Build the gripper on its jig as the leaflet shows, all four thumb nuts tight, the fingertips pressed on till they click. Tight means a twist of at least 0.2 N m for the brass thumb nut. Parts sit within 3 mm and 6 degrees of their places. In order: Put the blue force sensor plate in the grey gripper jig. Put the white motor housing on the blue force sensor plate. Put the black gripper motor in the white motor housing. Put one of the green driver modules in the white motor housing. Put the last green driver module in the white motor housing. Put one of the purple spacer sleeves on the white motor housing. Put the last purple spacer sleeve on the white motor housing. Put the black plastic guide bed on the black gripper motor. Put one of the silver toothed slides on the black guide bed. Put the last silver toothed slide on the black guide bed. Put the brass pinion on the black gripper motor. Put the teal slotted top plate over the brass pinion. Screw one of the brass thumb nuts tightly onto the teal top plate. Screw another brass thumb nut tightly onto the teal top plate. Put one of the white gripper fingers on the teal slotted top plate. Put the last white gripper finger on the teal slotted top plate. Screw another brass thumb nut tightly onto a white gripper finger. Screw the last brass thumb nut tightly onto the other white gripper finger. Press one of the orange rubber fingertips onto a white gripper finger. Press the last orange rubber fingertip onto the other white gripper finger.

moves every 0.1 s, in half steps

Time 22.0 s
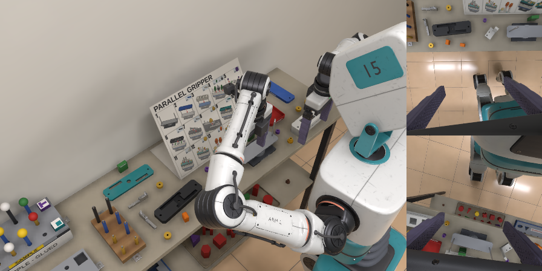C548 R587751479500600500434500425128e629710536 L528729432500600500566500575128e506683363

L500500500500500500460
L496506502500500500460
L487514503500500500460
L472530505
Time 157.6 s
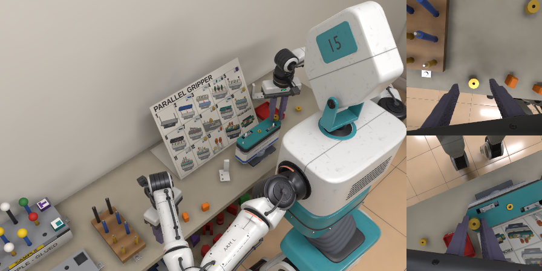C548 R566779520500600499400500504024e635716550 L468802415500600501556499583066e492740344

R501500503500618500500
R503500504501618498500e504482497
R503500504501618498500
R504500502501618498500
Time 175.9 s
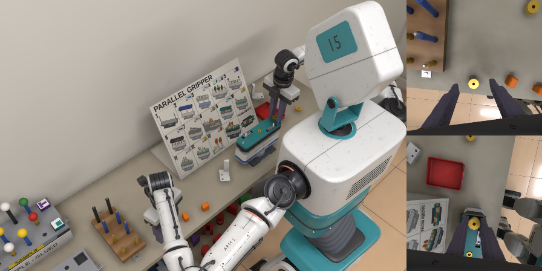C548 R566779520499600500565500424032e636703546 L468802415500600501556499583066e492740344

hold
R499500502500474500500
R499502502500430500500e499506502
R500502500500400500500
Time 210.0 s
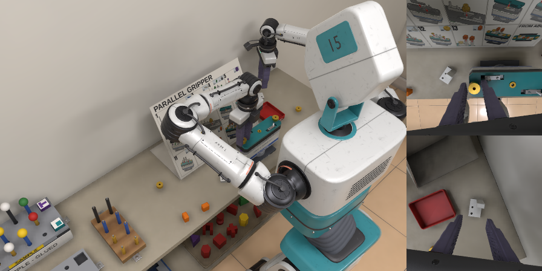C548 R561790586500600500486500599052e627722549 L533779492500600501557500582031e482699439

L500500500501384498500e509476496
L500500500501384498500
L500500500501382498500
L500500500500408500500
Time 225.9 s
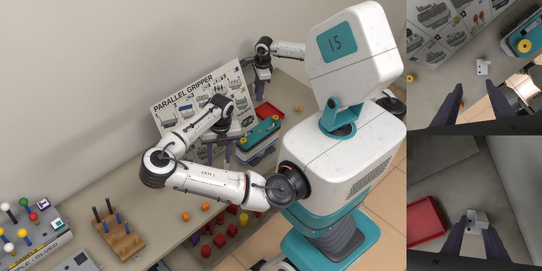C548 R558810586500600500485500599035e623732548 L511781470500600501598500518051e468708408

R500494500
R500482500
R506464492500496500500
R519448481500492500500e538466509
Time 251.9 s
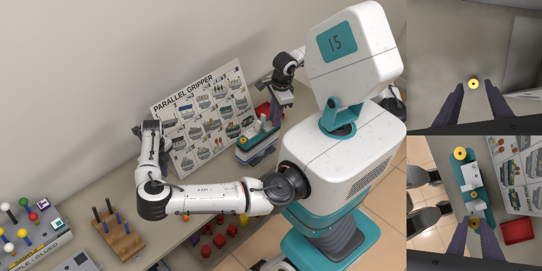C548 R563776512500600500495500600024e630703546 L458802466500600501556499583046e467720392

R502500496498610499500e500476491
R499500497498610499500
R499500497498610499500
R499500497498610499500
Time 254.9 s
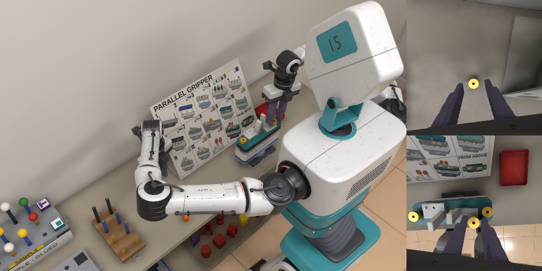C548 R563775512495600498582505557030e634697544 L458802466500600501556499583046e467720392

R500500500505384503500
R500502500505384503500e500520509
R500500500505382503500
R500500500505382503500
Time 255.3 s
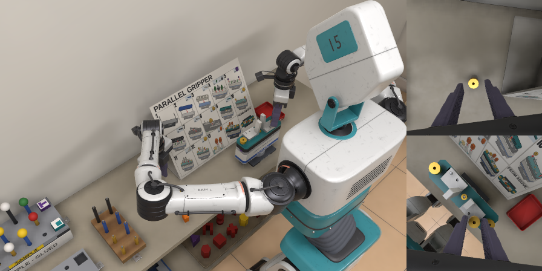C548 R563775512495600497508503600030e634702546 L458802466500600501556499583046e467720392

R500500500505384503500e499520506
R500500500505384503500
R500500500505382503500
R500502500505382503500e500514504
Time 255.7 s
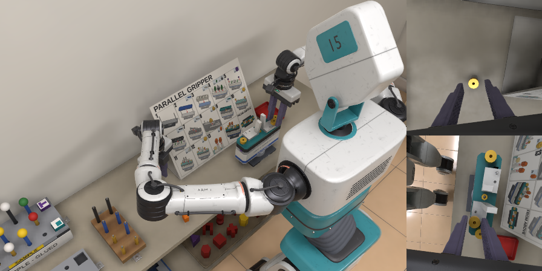C548 R563775512495600497428498569030e633707547 L458802466500600501556499583046e467720392

R500500500505384503500
R500500500505384503500
R500500500505382503500
R500500500505382503500e498514504
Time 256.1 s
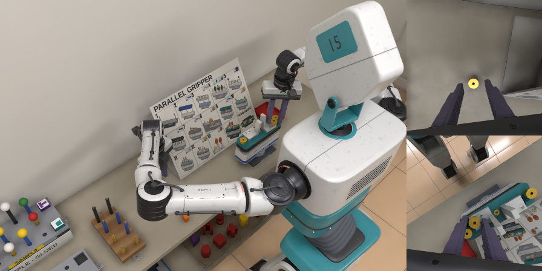C548 R563775512495600497401495488030e633711548 L458802466500600501556499583046e467720392

R500500500505382503500
R500500500507384504500
R500502500505384503500
R500500500506382501500e495510502
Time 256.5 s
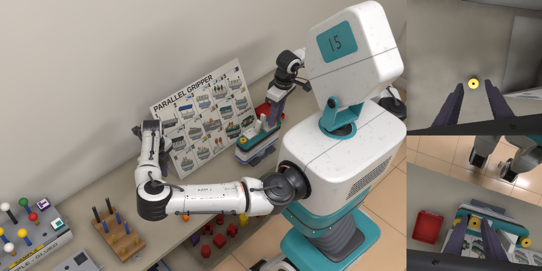C548 R563775512495600497446495416030e632714549 L458802466500600501556499583046e467720392

R500502500507382499500
R500502500506382497500
R500502500505392494500
R500502500505432496500e489496499
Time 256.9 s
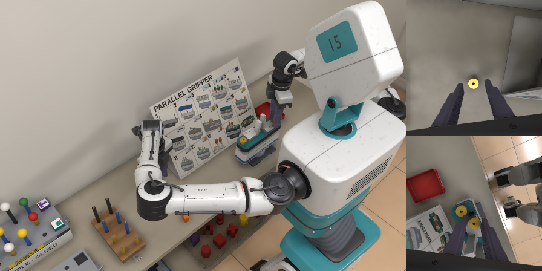C548 R563775512500600499524499403030e629717549 L458802466500600501556499583046e467720392

hold
R500498500500496500500
R500500500500500500500
R500500500500502500470
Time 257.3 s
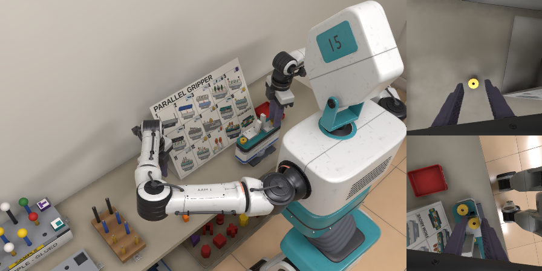C548 R563775512500600500529500404030e628716549 L458802466500600501556499583046e467720392

hold
R500500500500500500500
hold
hold
hold
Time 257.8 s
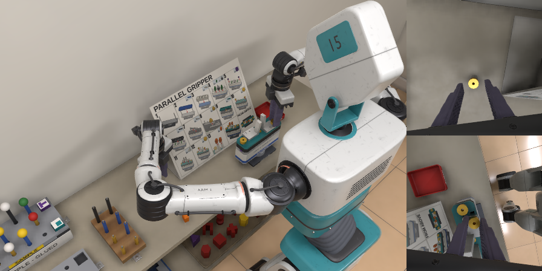C548 R563775512500600499529500404024e628716549 L458802466500600501556499583046e467720392

R500500500500508500500
R500500500500548500500
R500500500500594500500
R500500500500614500500
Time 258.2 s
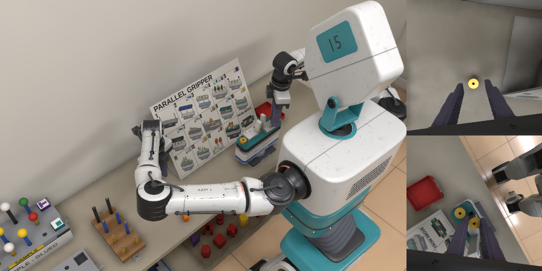C548 R563775512499600499493499400024e629715549 L458802466500600501556499583046e467720392

R500500500500616500500
R500500500500618500500e502480496
R502500501499618497500
R501500503499618497500 L500500500
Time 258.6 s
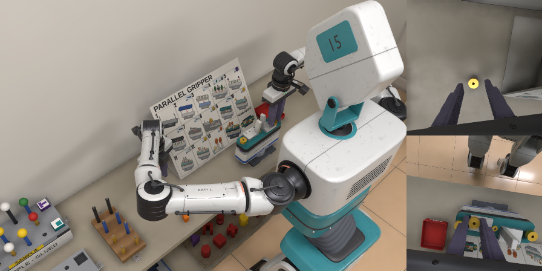C548 R563775512500600500418499442024e629711548 L458802466500600501556499583046e467720392

R500500500500618500500e505480496
R500500500500618500500
R500500500500616500500
R500500500498616499500
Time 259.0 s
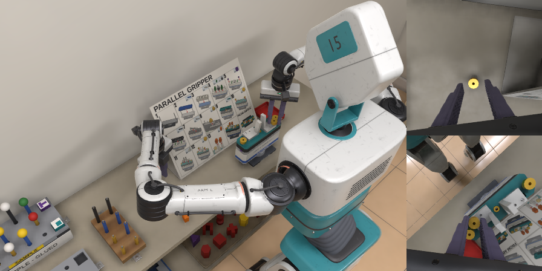C548 R563775512499600500404499527024e630708547 L458802466500600501556499583046e467720392

R500500500498618499500e501478494
R500500500501618498500
R501500498501618498500
R501500498500618500500
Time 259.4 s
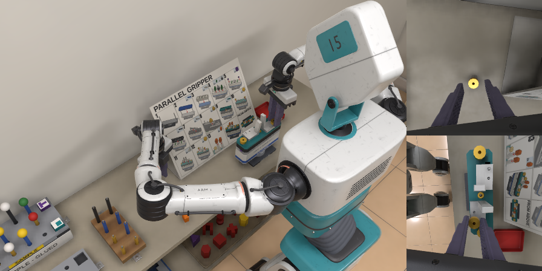C548 R563775512500600500460500592024e630704546 L458802466500600501556499583046e467720392

R501500498498616499500e504476493
R501500498498616499500
R501500498500618500500
R501500498500618500500
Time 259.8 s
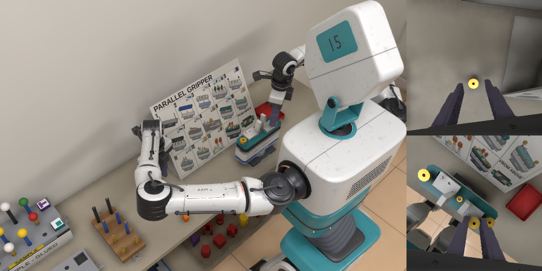C548 R563775512500600500545500589024e630699544 L458802466500600501556499583046e467720392

R501500498498618499500e504472488
R501500498498618499500
R501500498498618499500
R500500500500616500500
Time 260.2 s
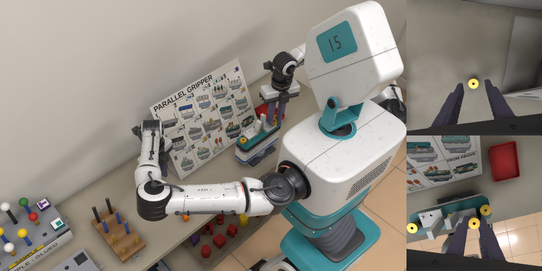C548 R563775512499600499598501521024e631693542 L458802466500600501556499583046e467720392

R500500500500616500500
R500500500500618500500e499468481
R500500500499610497500
R500498500499568497500
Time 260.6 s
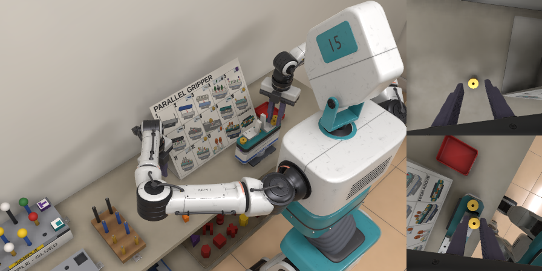C548 R563775512499600499580500440024e631687538 L458802466500600501556499583046e467720392

R501498498500524500500
hold
hold
R500500500498500499510
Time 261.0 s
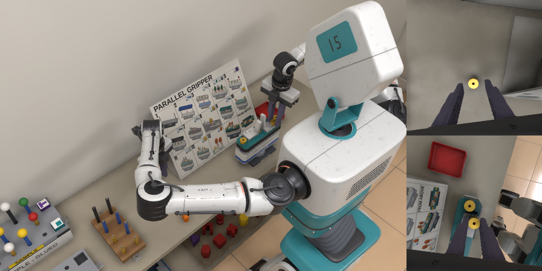C548 R563775512499600500573501431024e631686538 L458802466500600501556499583046e467720392

R500500500498500499507
hold
hold
R500500500500492500500
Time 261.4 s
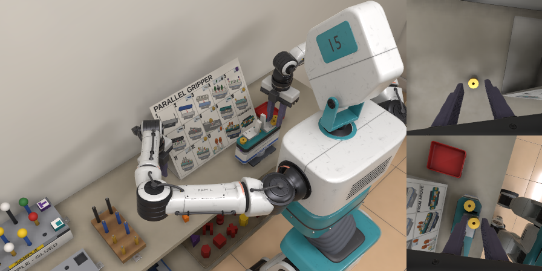C548 R563775512499600499573500431031e631687538 L458802466500600501556499583046e467720392

R500498500500450504500
R500498500499406506500
R502500501501388507500
R500500500503384508500e514528516
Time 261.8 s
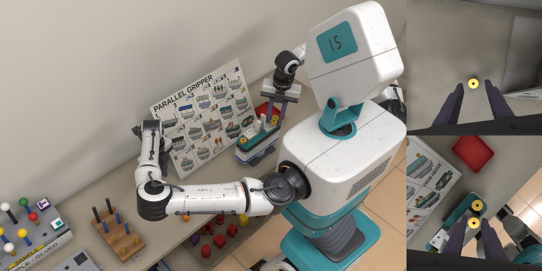C548 R563775512496600498598503482031e633692541 L458802466500600501556499583046e467720392

R500500500503382506500
R500500500505382503500
R500502500505384503500
R498500499505384503500e500520509
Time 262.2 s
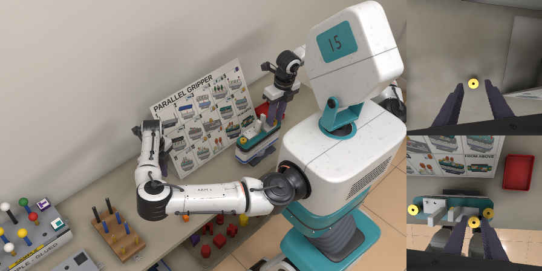C548 R563775512495600497576506565031e634698544 L458802466500600501556499583046e467720392

R500500500505382503500
R500500500507382504500
R500500500504384505500e501520507
R499500502505384503500
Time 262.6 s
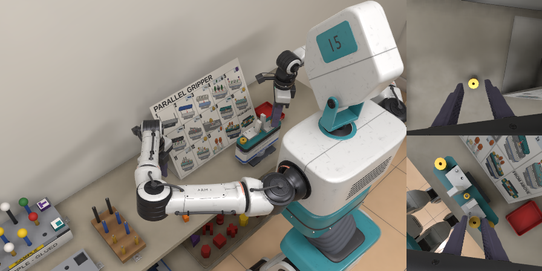C548 R563775512495600497497503600031e634702546 L458802466500600501556499583046e467720392

R499500502505382503500
R500502500505382503500e499518506
R500500500505384503500
R501500498507384504500
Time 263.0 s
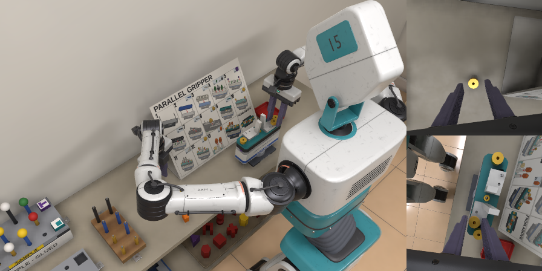C548 R563775512495600497421498561031e633706547 L458801466500600501556499583046e467720392

R500500500505382503500
R500500500505382503500e498516504
R500500500505382503500
R500500500507384504500
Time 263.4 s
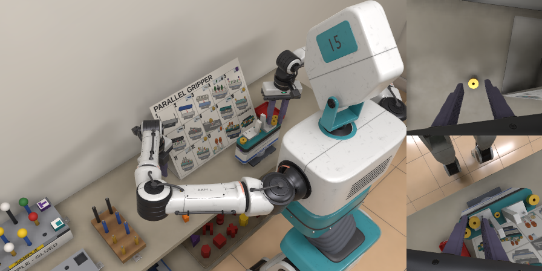C548 R563775512495600497403494477031e633711548 L458802466500600501556499583046e467720392

R500502500505384503500e496514503
R500500500505382503500
R500500500506382501500
R500502500507384499500e487510500
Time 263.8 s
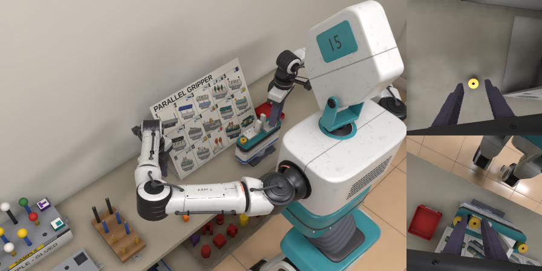C548 R563775512495600497456495410031e632714549 L458802466500600501556499583046e467720392

R500502500506384497500
R500502500507390495500
R500502500505430496500
hold
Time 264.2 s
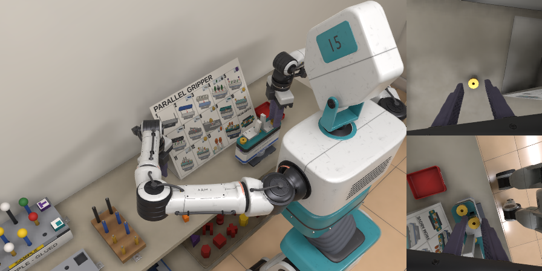C548 R563775512500600500528500404031e628716549 L458802466500600501556499583046e467720392

R500500500500498500500
hold
R500500500500500500470
hold
hold
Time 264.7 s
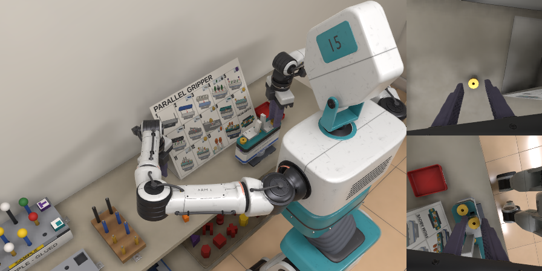C548 R563775512500600500529500404027e628716549 L458802466500600501556499583046e467720392

hold
R500500500500510500500
R500500500500550500500e503490499
R500500500500592500500
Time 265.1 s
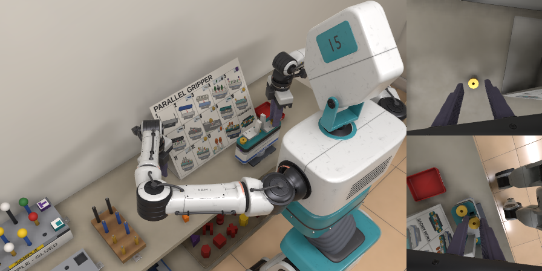C548 R563775512500600499513500401024e629715549 L458802466500600501556499583046e467720392

R500500500500614500500
R500500500500618500500e502482496
R500500500498618499500
R500500500498616499500e500482496
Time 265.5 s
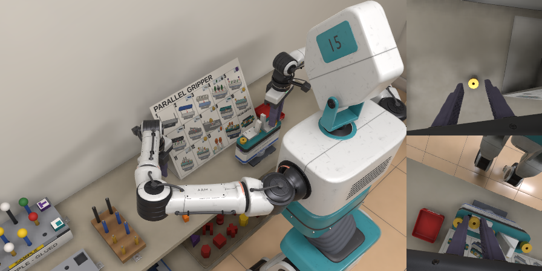C548 R563776512499600499425499434024e629711548 L458802466500600501556499583046e467720392

R500500500500616500500
R500500500500618500500
R500500500498618499500e503478495
R502500501498618499500
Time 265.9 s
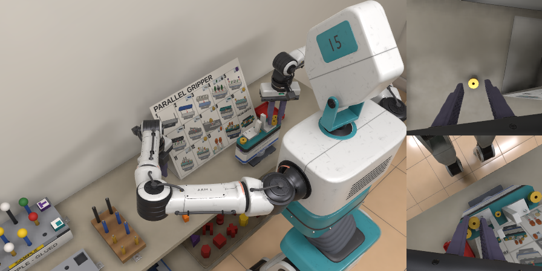C548 R563776512500600499400500505024e630708547 L458802466500600501556499583046e467720392

R502500501500618500500
R500500500500618500500
R501500498500616500500e502476492
R501498498498616499500
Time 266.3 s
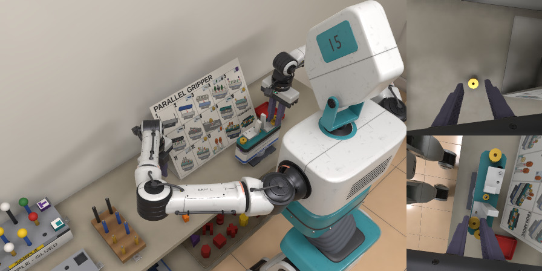C548 R563776512499600500440500580024e630703546 L458802466500600501556499583046e467720392

R501498498498618499500
R501498498498618499500
R501500498498618499500e498474490
R501500498498618499500
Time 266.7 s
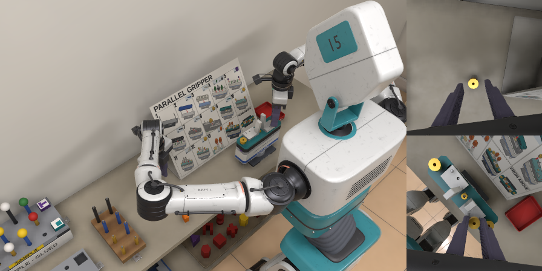C548 R563776512499600500525501597024e631699545 L458801466500600501556499583046e467720392

R501498498499616497500
R501498498499616497500
R499498497500618500500e501470485
R499498497500618500500
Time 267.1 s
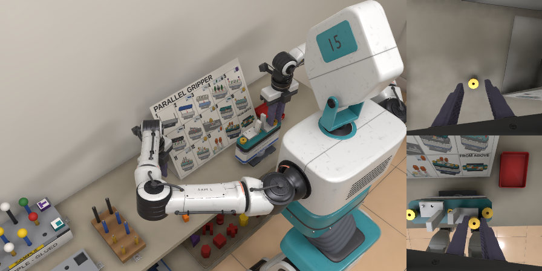C548 R563776512500600500591500542024e631693542 L458802466500600501556499583046e467720392

R499498497500618500500
R500500500500618500500
R500500500498616499500e499468481
R500500500498608499500
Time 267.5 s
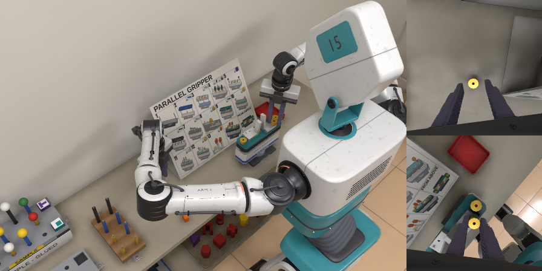C548 R563776512499600499590500457024e631687538 L458801466500600501556499583046e467720392

R501500498501568498500
R501500498501524498500
R501500498500504500500
hold
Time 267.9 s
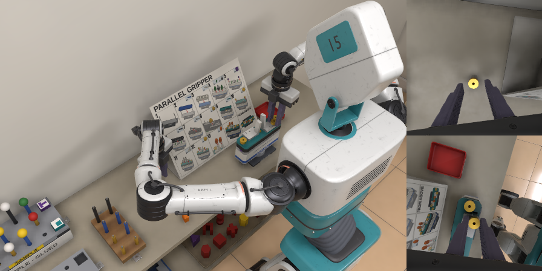C548 R563776512499600500572500431024e630684537 L458802466500600501556499583046e467720392

hold
R501500498498498499510
R501500498498500499507
hold
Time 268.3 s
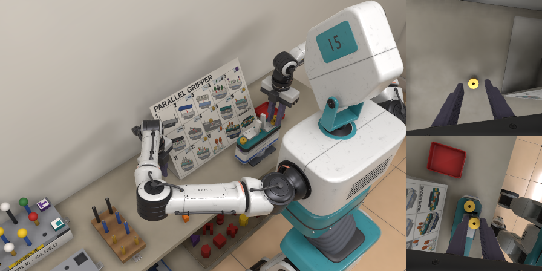C548 R563776512499600500572500431031e630684537 L458802466500600501556499583046e467720392

hold
R500498500500498500500
hold
R499500502500492500500
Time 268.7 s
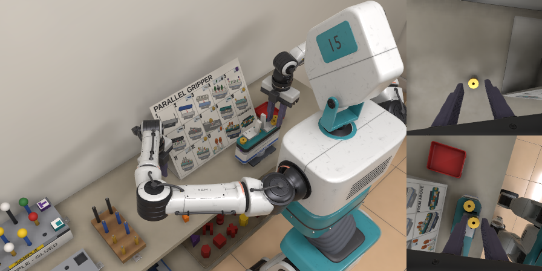C548 R563775512499600500573500432031e630684537 L458802466500600501556499583046e467720392

R497500501500452504500
R498498499498406508500
R502500501501386507500
R502500501503384506500
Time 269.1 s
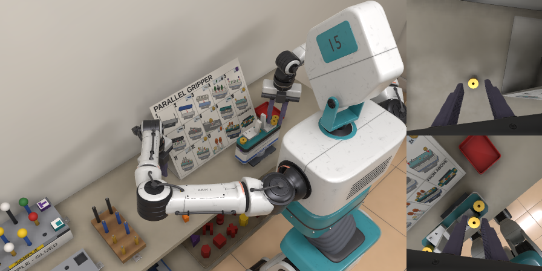C548 R563775512496600498600504494031e633690541 L458802466500600501556499583046e467720392

R500500500504384505500e508526515
R498500499504382505500
R500500500505382503500
R500502500505384503500e500522509
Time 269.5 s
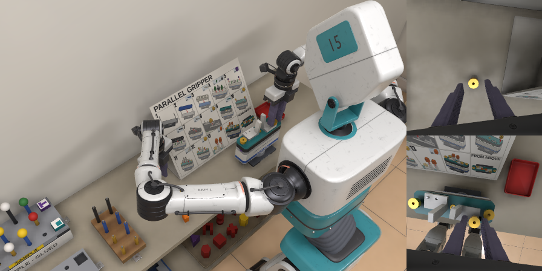C548 R563775512495600497568505573031e634696544 L458802466500600501556499583046e467720392

R500502500505384503500
R500500500505382503500
R500500500505382503500
R500500500505384503500e501516507
